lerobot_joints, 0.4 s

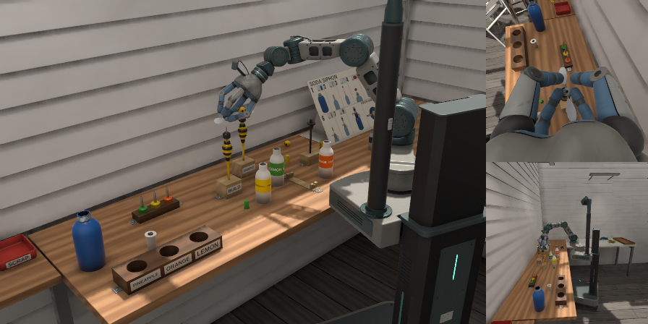R joints 37 -79 29 75 -45 31 122, 453 422 305, -7 76 -65, 74 -39 -54, 24, tips 0 -21 156, 21 0 156, 0 21 157, -23 0 157. Torso joints 579. Base. Camera -1089 977 859, 85 -34 -41, -38 -92 -3
{"j1.pos": 36.7, "j2.pos": -78.9, "j3.pos": 28.7, "j4.pos": 75.1, "j5.pos": -45.3, "j6.pos": 31.4, "j7.pos": 122.2, "grip.pos": 15, "thumb_x.pos": 0.0, "thumb_y.pos": -21.3, "thumb_z.pos": 156.2, "index_x.pos": 21.3, "index_y.pos": 0.0, "index_z.pos": 156.2, "middle_x.pos": 0.0, "middle_y.pos": 21.2, "middle_z.pos": 156.6, "ring_x.pos": -23.2, "ring_y.pos": 0.0, "ring_z.pos": 156.7, "t1.pos": 578.9, "forward.pos": 0.0, "left.pos": 0.0, "turn_left.pos": 0.0}

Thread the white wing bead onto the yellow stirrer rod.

{"j1.pos": 36.9, "j2.pos": -80.7, "j3.pos": 28.6, "j4.pos": 76.4, "j5.pos": -43.3, "j6.pos": 30.0, "j7.pos": 121.5, "grip.pos": 14, "thumb_x.pos": 0.0, "thumb_y.pos": -21.4, "thumb_z.pos": 156.2, "index_x.pos": 21.6, "index_y.pos": 0.0, "index_z.pos": 156.2, "middle_x.pos": 0.0, "middle_y.pos": 20.4, "middle_z.pos": 156.2, "ring_x.pos": -21.8, "ring_y.pos": 0.0, "ring_z.pos": 155.9, "t1.pos": 578.9, "forward.pos": 0.3, "left.pos": 0.0, "turn_left.pos": 0.0}
